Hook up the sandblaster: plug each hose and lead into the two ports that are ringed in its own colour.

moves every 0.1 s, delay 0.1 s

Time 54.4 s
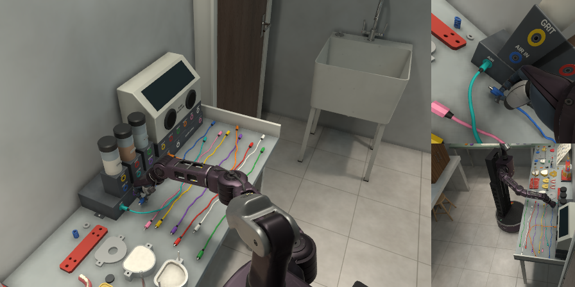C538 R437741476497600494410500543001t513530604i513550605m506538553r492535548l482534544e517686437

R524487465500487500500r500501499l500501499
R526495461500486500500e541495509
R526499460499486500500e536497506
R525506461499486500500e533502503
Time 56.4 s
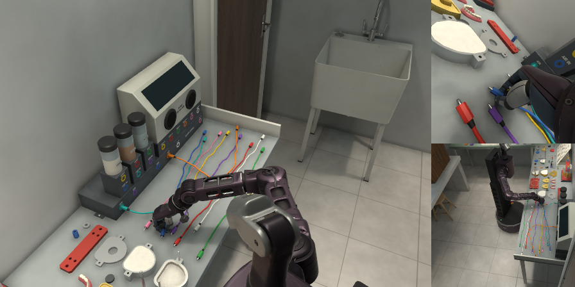C538 R457750447499600493401500510003t513529604i513551605m506538553r492536547l482535543e545688442

hold
hold
Rt500498500m500499503r500500502l500500502
Rm500499506r500499503l500499503
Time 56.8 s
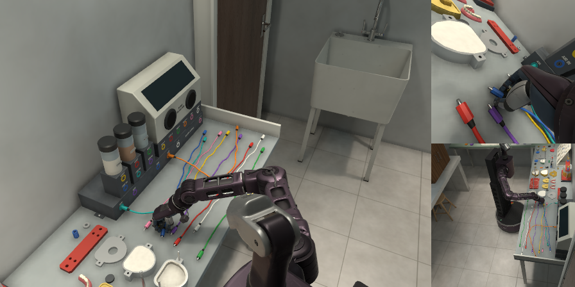C538 R457750447499600493401500510008t513525604i513554605m506538553r492536547l482535543e545688442

Rm499499507r500499506l500498505
Rm499500504r500499505
R500498499l500500503
R500494499m500500502l501500501
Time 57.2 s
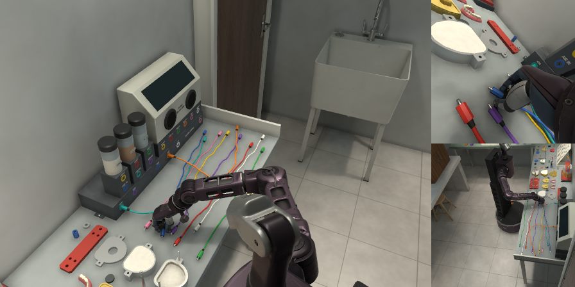C538 R457750447499600493401500510009t512524604i513555605m505536559r492534552l482533547e545688442

R500488499r500499502l501500502
R501482499499501500500r500500502
R504482501496503500500m500501502
R508488504492505501500
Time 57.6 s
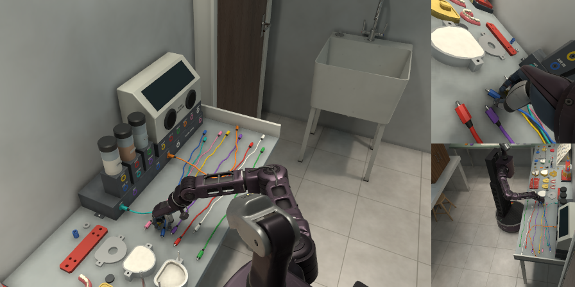C538 R457745447499600492401500511009t512524604i513555605m505536561r492534555l482533550e546687442

R510493506489506502500
R512497507487508502500
R513499507487508503500
R513500508487508503500
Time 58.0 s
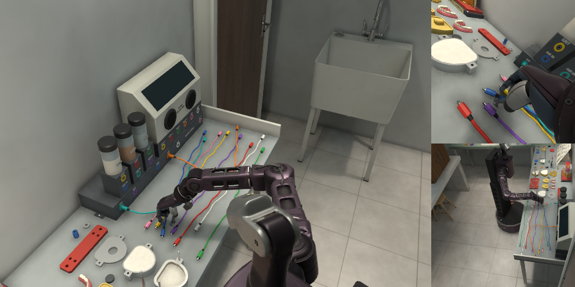C538 R461742449496597478402500520009t512524604i513555605m505537563r492534555l482533550e550686442

R513500507487508504500
R513501507487509504500
R513501507487508504500
R512500506488507504500
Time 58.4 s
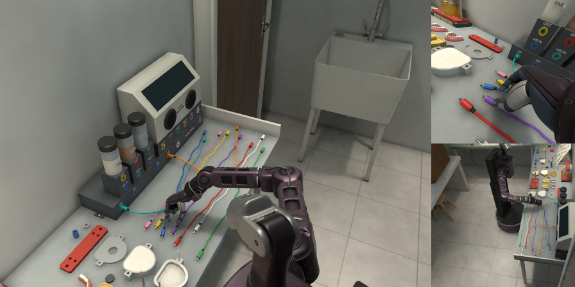C538 R468742453485590458406500534009t512524604i513555605m505537563r492534555l482533550e558689441

R510500504490507504500
R508500503492506503500
R506501502494504502500
R504500501496502502500
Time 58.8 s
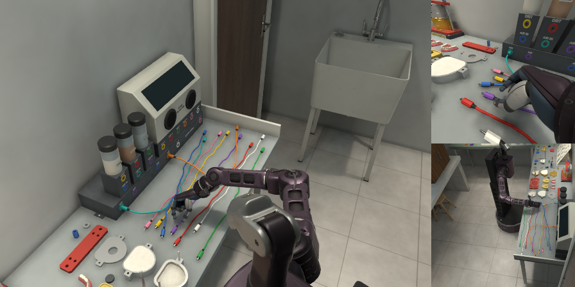C538 R471742454477582448409500541009t512524604i513555605m505537563r492534555l482533550e561690440

R502500500
hold
R500499499
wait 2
R498501497
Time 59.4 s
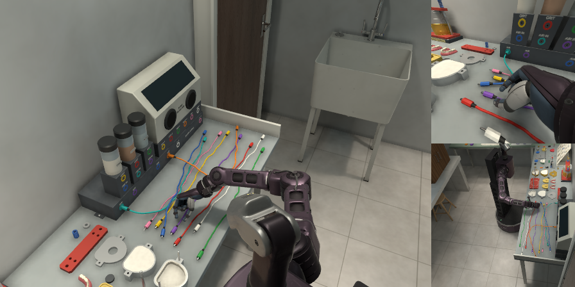C538 R472742455474580446410500543009t512524604i513555605m505537563r492534555l482533550e562691440

R495504493
R492508489
R489512487
R490513489e492504500
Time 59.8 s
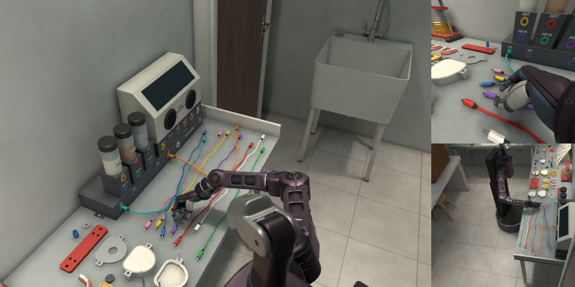C538 R470744453474580446410500543009t512524604i513555605m505537563r492534555l482533550e561692440

R495513494
R498511497
R499508498
R500504499
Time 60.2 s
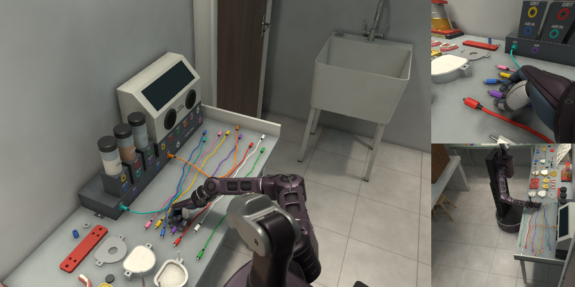C538 R468749450474580446410500543009t512524604i513555605m505537563r492534555l482533550e558694439

hold
hold
Rt499504500i500495500
hold
Ri500495500
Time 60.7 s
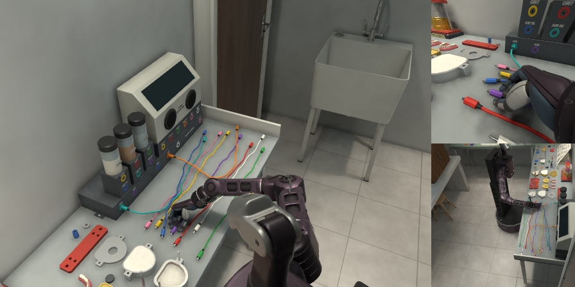C538 R468750450474580446410500543006t513526604i513553606m505537563r492534555l482533550e558695439

Rt499504500i500494500
Rt499504500i500494500
Rt500505498i501492497
Rt501516494i503482492m500500497r500500498l500500498
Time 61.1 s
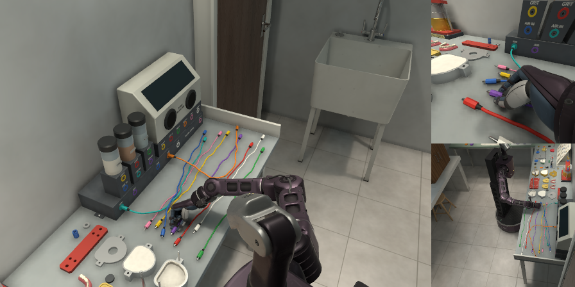C538 R467750450474580446410499543004t513527605i513551607m505537563r492534555l482533550e558695439

Rt503526488i505474485
Rt502528487i505473485r500500497
Rt502528487m500500497l501500498
Ri505474486r499500498
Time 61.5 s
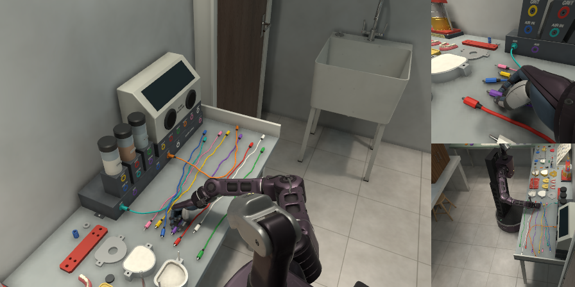C538 R468750450474580446410500543002t514528604i514548605m505537560r492534553l482533548e558695439

Rm500500497r499500498l501500498
Rm500500497r500500498l500500498
R500501499
R501497501m500500498r500500498l500500498
R502492504m500500498r500500498
R503484508500501500500t502524490i504477489m500500498
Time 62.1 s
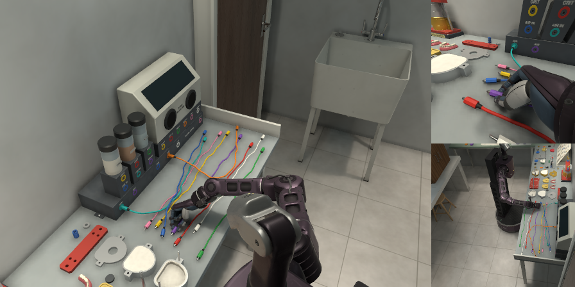C538 R468750450474580446410500543002t513528604i513548605m505537555r492534550l482533545e558694439

R504478511500503500500t501515494i502485494m500500498r500501498l500501499
R501475511499507499500t501513496i502488496
R497476509499512497500i502487495
R493482506498515497500r499501499l500501499
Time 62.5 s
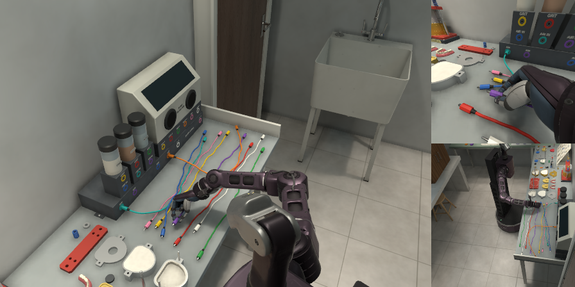C538 R469741455472580447412501548002t513528604i513549605m505537553r492535548l482534544e560690440

R490488504498517497500
R490492503498518497500
R490494503498518497500e496487503
R491496505497518497500e493490503
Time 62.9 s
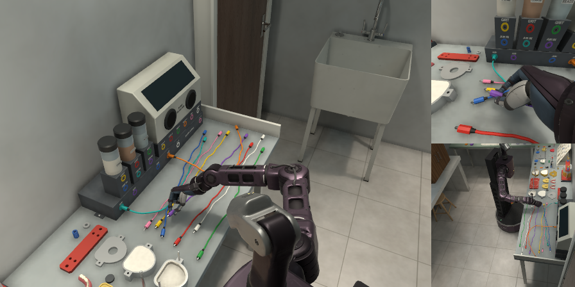C538 R465736458464580452426507567003t513528604i513549605m505537553r491535547l482535543e560685441

R491497506497518498500e493494502
R491498507497518498500e491496502
R491498507497519498500e492500501
R492499508496519498500e490503501
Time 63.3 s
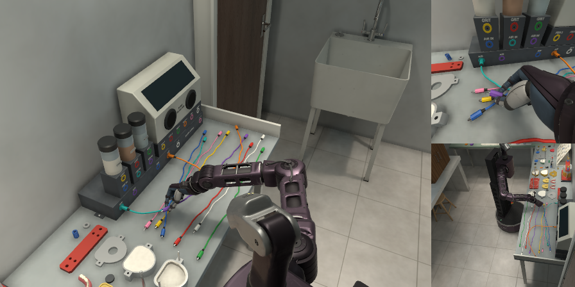C538 R461735461455579460447512584003t512528604i513549605m505537553r491535547l482535543e557681442

R492500509496518499500e489503501
R492500509497518499500
R492500509497518499500
R492500509496518499500
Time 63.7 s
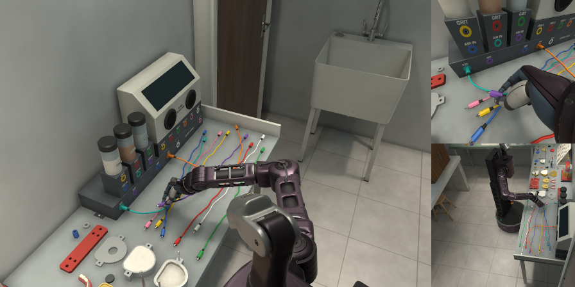C538 R457735465447579469471518594003t512528604i513549605m505537553r491535547l482535543e552683443

R491500509496518499500t503513495i502487495r500501500
R491501509497518500500
R490502509497518500500
R490503509496518500500
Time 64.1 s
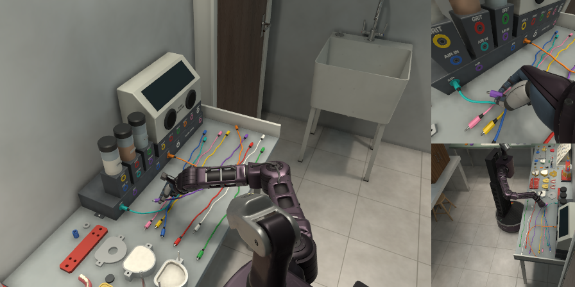C538 R453735471440577481500524597003t512528604i513549605m505537553r491536547l482535543e544685443

R489504509496518500500
R487505509497517501500e477503497
R485506509497517501500e472503496
R482509509497516501500t503515495i502486494e468505494
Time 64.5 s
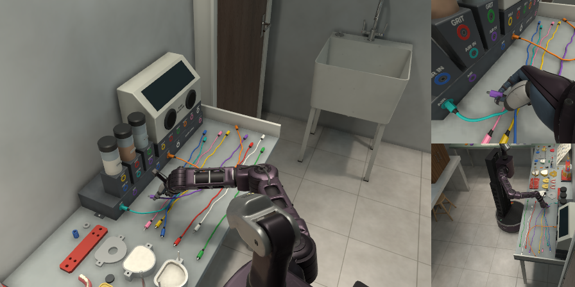C538 R448737475436576491522530593003t512528604i513549605m505537553r491536547l482535543e536686442

R481511508498514501500t503513496i502488495
R482510507498511500500t504516494i503485494
R484507505499508500500t504519493i503482493
R487504504500505501500t504522492i504479491
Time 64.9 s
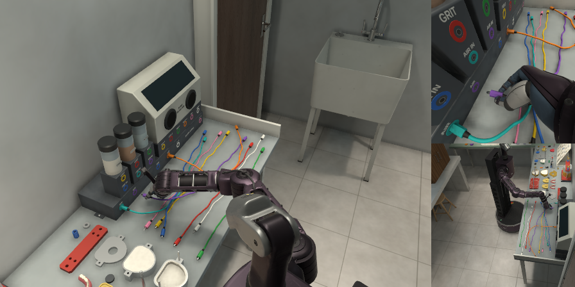C538 R440742480434576501540534585003t513528604i513549605m505537553r491536547l482535543e523689438

R492501503t504518493i503482492
R497499501t503512496i503487495
Ri502487495
Rt502512496
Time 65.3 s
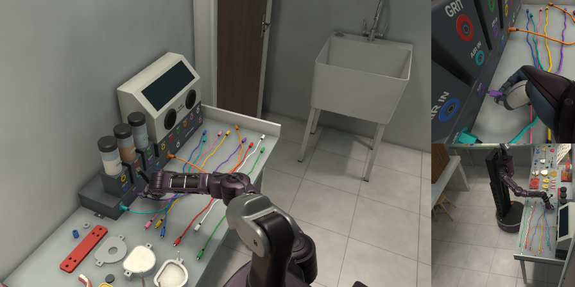C538 R437743482434575504544534583002t514529604i514550605m505537553r491536547l482535543e517690436

Ri501486495
hold
R499499499
R497499500
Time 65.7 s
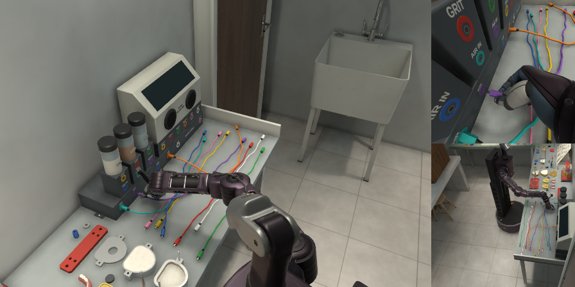C538 R436743482434575504544534583002t514529604i513550606m505537553r491536547l482535543e517690436

R495499502
R494499502
R495499501
R496499500
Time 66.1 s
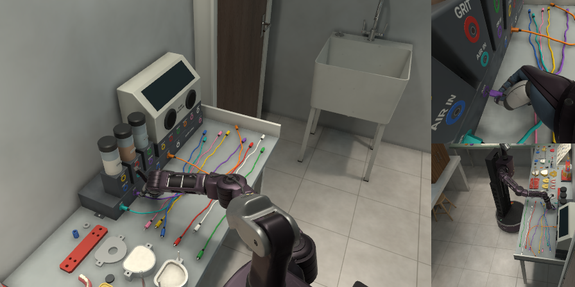C538 R434743483434575504544534583002t514529604i513550606m505537553r491536547l482535543e515690435

R496499499
Rt503514495i503485494
Rt504516494i504482493
Rt504519493i504479491
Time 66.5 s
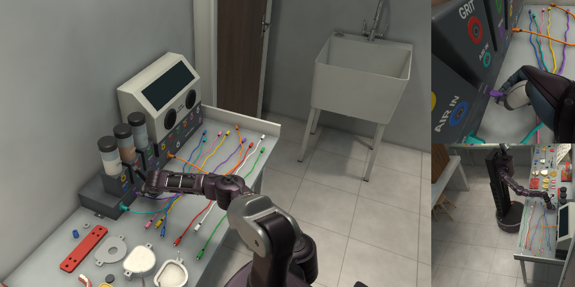C538 R434743483434575504544534583002t513529604i514550606m505537553r491536547l482535543e513690434

R498499499t504521491i502476488
Rt504524489i499472485
Rt506526487i504471484
Rt507526487i505472485
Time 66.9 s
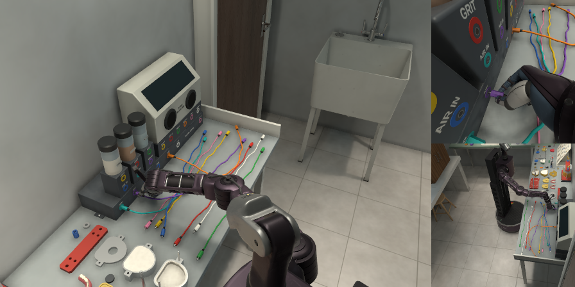C538 R433743483434575504544534583001t512530604i513550606m505537553r491536547l482535543e513690434

hold
hold
R497499498
R496499498
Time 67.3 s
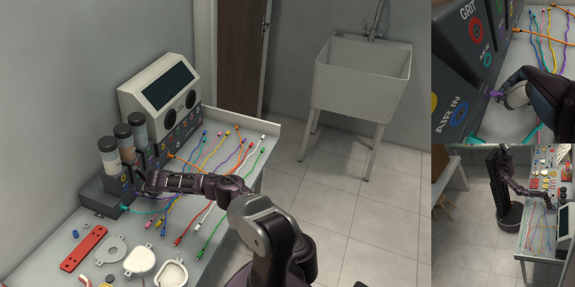C538 R433743483434575504544534583001t512530603i514550606m505537553r491536547l482535543e513690434

R495499498
R494499498
R493499498
R492499498t508525488
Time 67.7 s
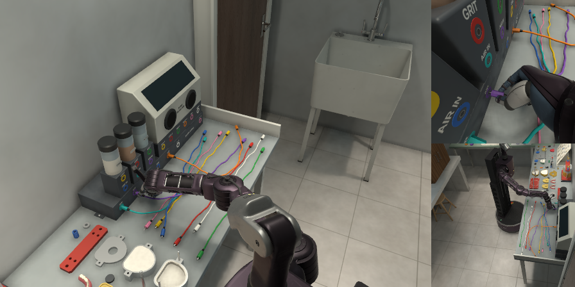C538 R433743483434575504544534583000t511531603i514550606m505537553r491536547l482535543e512690433

hold
hold
hold
hold
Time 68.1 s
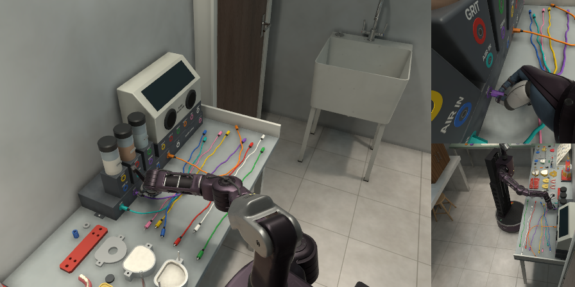C538 R433743483434575504545534583000t511531603i513550606m505537553r491536547l482535543e511690433

R496499498t505513495i502485494
R498499499t500499500i500499500
Rt500498500i500502500
R498500499t500496500i500504500
R499500498t501495500i500504499m500500502r500500501l500500501
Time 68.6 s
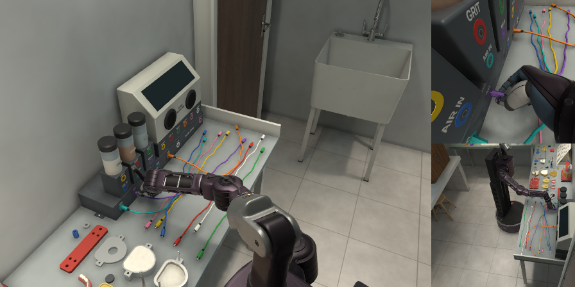C538 R432742484434575504544534583003t511529603i513552606m505537553r491536547l482535543e511690433

R501499498t501495501i500503499m500498503r500500503l501498502
R505499497500499500500m500499506r500499503l500498504
R508500497500498500500t501498501m500500503r500498506l500499503
R510500496500498500500i500499500m500500505l500500502
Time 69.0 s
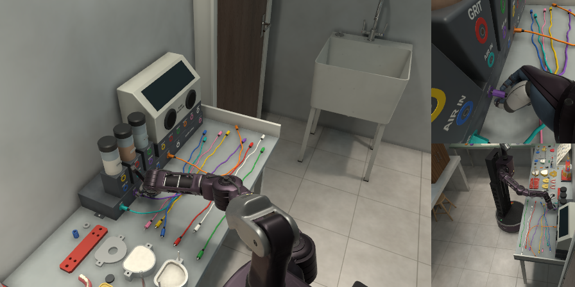C538 R433743483434575504543534583010t512524604i513556605m505536556r491536550l482533545e512690434

R509500496500498500500m500500504r500500503l500501503
Rm500500504r500500502
R501500498500499500500l501500501
Rl501500501
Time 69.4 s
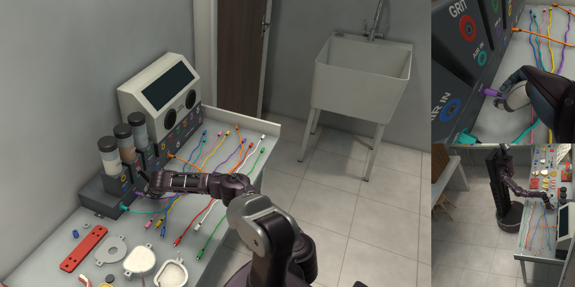C538 R436743482434575502541534584010t512523605i513556605m505536561r491535554l481534548e517690436

hold
Rl500500501
hold
hold
Rl500499501
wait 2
R501499499t500505500i500496500
R501500500
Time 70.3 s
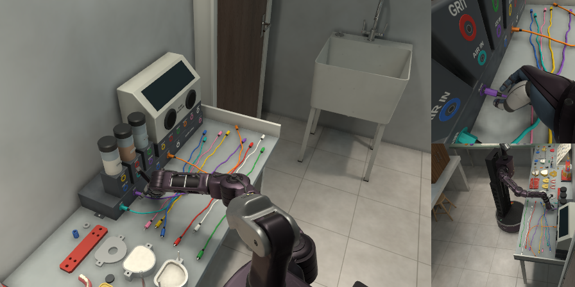C538 R436743482434575501541534585010t512523605i513555605m505536562r491534555l482532550e517691436

Rt500505500i500496500
Rt500505500i500496500
Rt500505500i500496500
Rt500505500i500496500
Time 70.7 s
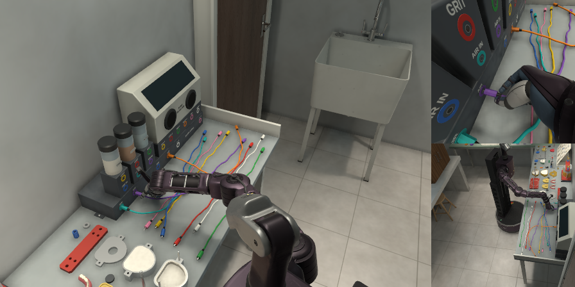C538 R436743483434575501541534585001t512529605i513550605m505536562r491534555l482532550e517691436

Rt500505500i500496500
Rt500503499i500498499
R499498498t501507497i501493497m500500499r500500499l501501499
R499497497t501513495i502487495m500500497r500500497l501500498
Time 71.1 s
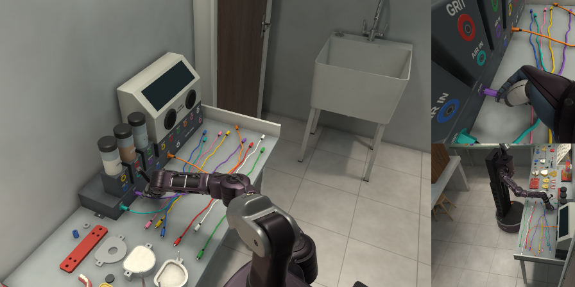C538 R436743482434575501541534584000t512532605i513549605m505536562r491534555l482533550e517691436

R498497498i502487496
R497498499t501513496m500500497l501500498
R494498499m500500497r500500498l501500498
R492499498t502513496i502486495r500500498
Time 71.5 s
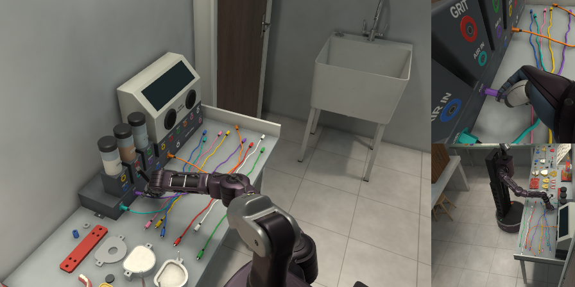C538 R436743483434575502541534584000t511533604i513549606m506536558r492534552l483533548e516690435

R490499498m500500497r500500498l500500498
R489499498r500500498l500500498
R489498497m500500497r500500498
hold
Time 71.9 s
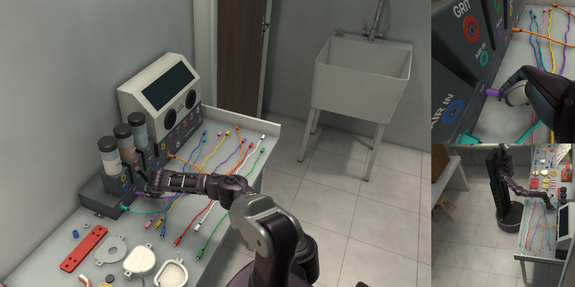C538 R435743483435576502542534584000t509535604i513550606m506537556r492534550l482533546e514691435

Rr500501498l500501498
Rm500501498
Rt505513495i504481493m500501499
R489498496t506521490i505473487r500501499l500501499
R487497495t507524488i506470485
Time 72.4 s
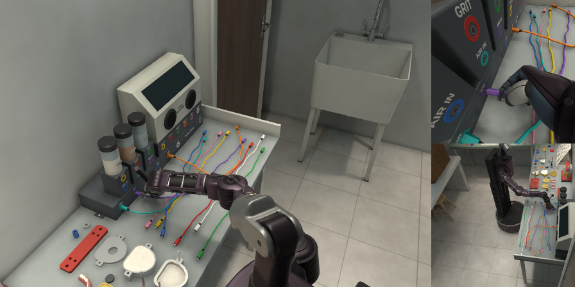C538 R435743483435576502543534584000t510537603i515552607m506538553r492535548l482534543e514691434

R484496494
R484497494t506521489l500501500
R483497495
R482497495r499501500
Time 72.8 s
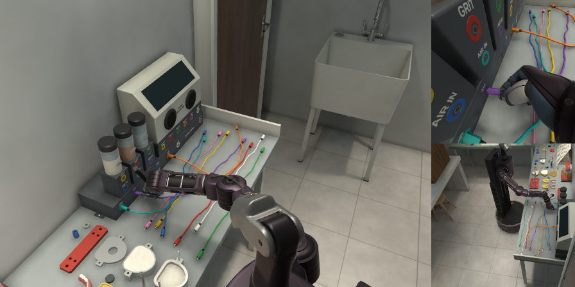C538 R435743482435576503543534584000t509540602i512553607m506538553r492535547l482535543e513691434

R482497495
hold
hold
R482496494t507520489i507465483
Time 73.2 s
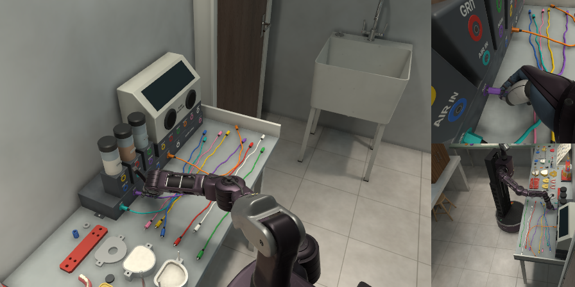C538 R434743482436576503544534583000t508540602i512554607m506538553r491536547l482535543e512691433

R481495493t507521488i507464482
R480495493
R479495493
hold
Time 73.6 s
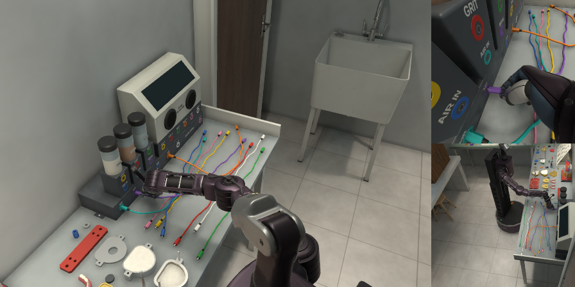C538 R434743482436577503544534583000t509543601i512557607m506538553r491536547l482535543e511690433

R480496495
hold
hold
hold
hold
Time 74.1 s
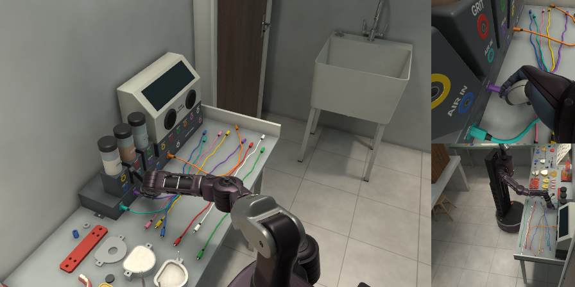C538 R433742480436577503544534583000t511543601i512557607m506538553r491536547l482535543e510690433

hold
R488497499t505516491i507464484
R492497499t503502498i504477492m500499504r501498502l500500501
R500492499t502487502i501493497m500498505r501498506l501499503e515494508
R508485497501497502500t502482503i501499498m500499505r500498507l501498504e523491512
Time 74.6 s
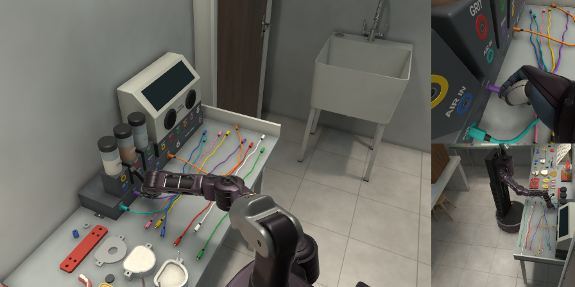C538 R433742481435576502543534583000t511540602i512555607m506537555r492535548l481535544e512690433

R517476494502496501500t501482503e531487515
R527470491502495500500t500490502m500500502r500500503e536485517
R533466489503493499500m500500502l500500501e543482516
R535465486504491498500l500500501
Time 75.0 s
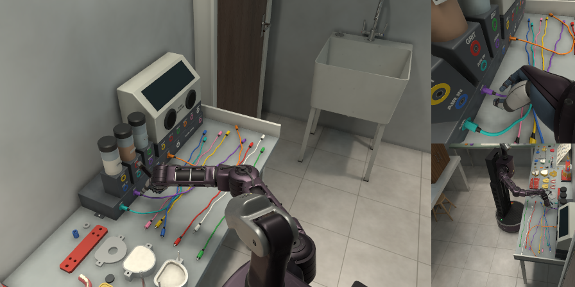C538 R441732478435576501538532587010t513523605i513555605m506536559r492534555l482533547e523685439

R534467484505489498500m500500502l500500501
R531470484506486498500t500501499l500500501
R523477486505484498500m499500502l500500501
R517486489504482499500l500500501
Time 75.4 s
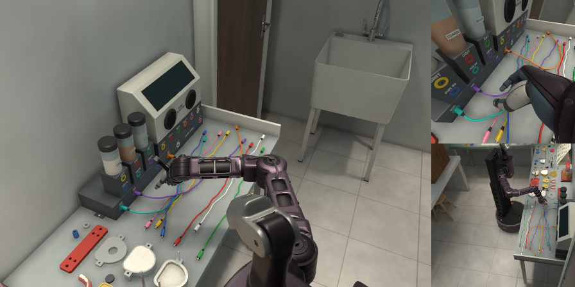C538 R455719472437577496523524594010t513523605i513555605m506536561r492534555l482533548e543678443

R511492492503482500500m500501501
R508495494503482500500
R505497494503482500500
R504499494503482500500
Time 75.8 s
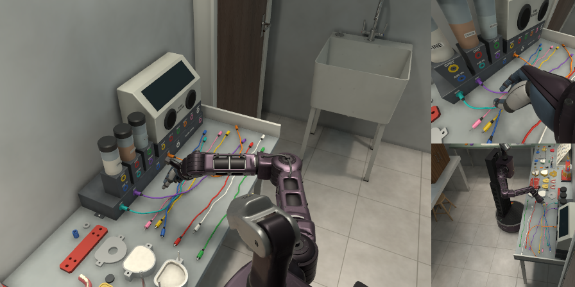C538 R460716469440578483497519598010t513524604i513555605m506537562r492534555l482533549e553677443

R503500495503481500500
R502501496502482500500e508496499
R501502496502482501500
R501502496503482501500
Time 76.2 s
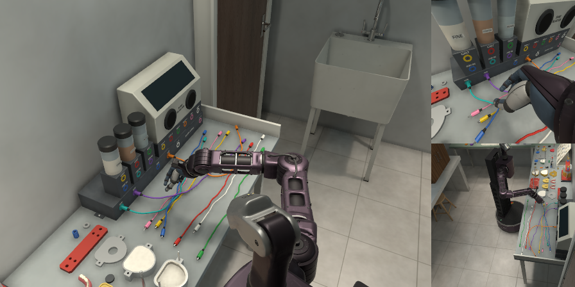C538 R461716467447579469467515593010t513524604i513555605m506537562r492534555l482533549e558676442

R501503496502482501500
R500502497502482501500
R499503497502482501500
R499504496502481501500
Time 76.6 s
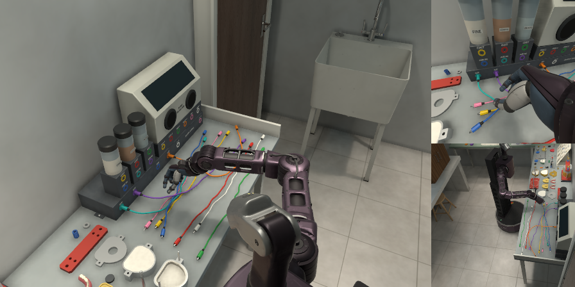C538 R461717466454579460446512584010t513524604i513555605m506537562r492534555l482533549e558677442

R499504496502481502500
R499504495502482502500
R499505495502482502500
R499506495502482501500
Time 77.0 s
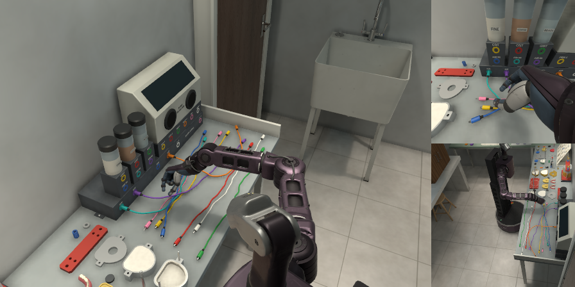C538 R461720464465579451426508566010t513524604i513555605m506537562r492534555l482533549e556680443

R498507495502482502500
R498508494502482502500
R498509494501482502500
R498510493501481502500
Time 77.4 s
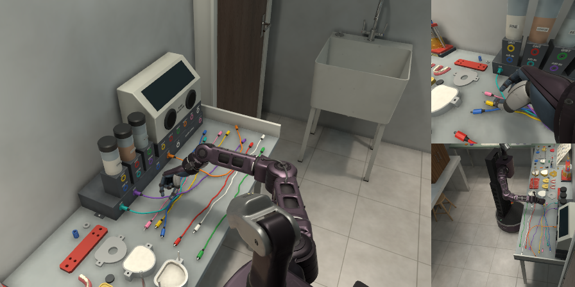C538 R461723462477580445410504544010t513524604i513555605m506537562r492534555l482533549e550684443

R498512492501481502500
R499516491501482502500
R498522489501485502500e481509497
R498526487501488502500
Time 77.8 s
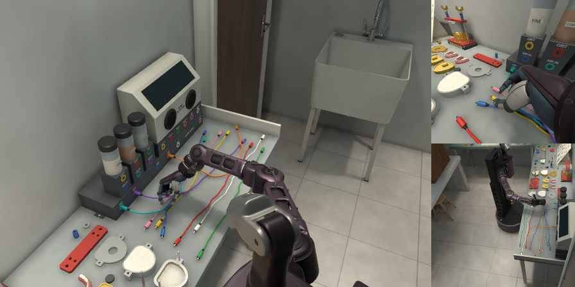C538 R461729459490580441402501519010t513524604i513555605m506537562r492534555l482533549e541689442

R499525488500493501500
R500522490
R500516493
R500509495501500500500
